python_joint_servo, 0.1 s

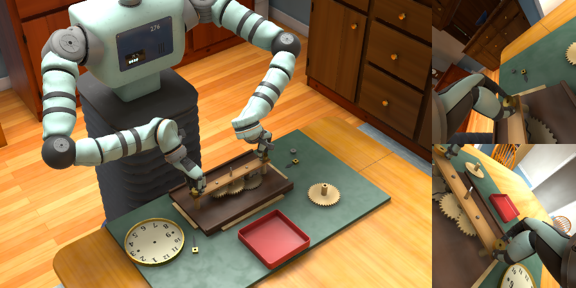R joints 55 42 -77 117 46 -87 102, 415 -61 104, 1 -1 -100, 96 29 0, 10, tips 13 24 104, 13 56 105, 6 36 57. L joints 73 39 -88 91 129 -132 -125, 414 195 105, 0 0 -100, 45 -89 0, 10, tips 12 -23 104, 13 -56 105, 6 -37 55. Torso joints 287. Base. Camera 1453 -682 1264, -64 43 -63, 58 81 -3
right.servo_j([0.967, 0.730, -1.340, 2.046, 0.808, -1.525, 1.788])
right.gripper.move(0.010)
right.move_thumb(0.013, 0.024, 0.104)
right.move_index(0.013, 0.056, 0.105)
right.move_middle(0.006, 0.036, 0.057)
left.servo_j([1.278, 0.684, -1.536, 1.596, 2.246, -2.309, -2.176])
left.gripper.move(0.010)
left.move_thumb(0.012, -0.023, 0.104)
left.move_index(0.013, -0.056, 0.105)
left.move_middle(0.006, -0.037, 0.055)
torso.move(0.287)
base.move(0.000, 0.000, 0.000)

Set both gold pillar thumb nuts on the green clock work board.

right.servo_j([1.087, 0.854, -1.449, 2.004, 0.853, -0.984, 1.175])
right.gripper.move(0.000)
right.move_thumb(0.014, 0.037, 0.100)
right.move_index(0.015, 0.040, 0.100)
right.move_middle(0.006, 0.036, 0.055)
left.servo_j([1.300, 0.691, -1.547, 1.447, 2.428, -2.178, -1.978])
left.gripper.move(0.000)
left.move_thumb(0.015, -0.039, 0.099)
left.move_index(0.015, -0.042, 0.101)
left.move_middle(0.006, -0.037, 0.054)
